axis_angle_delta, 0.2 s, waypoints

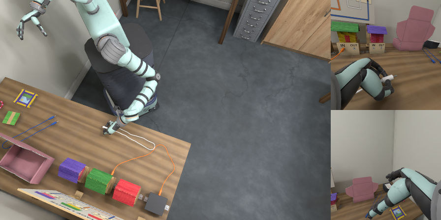R 354 69 442, 20 75 -63, 96 -4 26, 81, tips 13 -10 103, 18 89 104, 3 90 105. L 272 476 38, 53 -56 -64, -73 -69 0, 2, tips 15 -28 89, 15 -47 91, 6 -38 52. Base. Camera 134 970 1210, -18 -34 -92, -89 46 0

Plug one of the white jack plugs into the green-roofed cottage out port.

right position: 0.0 0.0 0.0; rotation: 0.56 -0.77 -0.31 0.1
left position: 0.2 1.0 0.0; rotation: 0.03 0.12 0.99 4.5; gripper: 0.0; thumb: 0.2 -1.0 -0.4; index: 0.2 1.0 -0.6; middle: 0.0 0.0 0.0
base: 0.0 0.0 0.0
